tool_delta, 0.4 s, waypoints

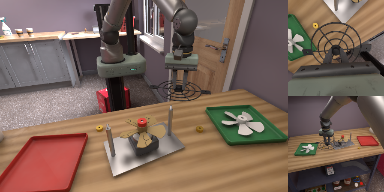R 128 272 542, 0 100 0, -96 0 27, 24. Base. Camera 1258, -2 50 86, 100 3 0

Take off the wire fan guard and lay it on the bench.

R494498588500500523476
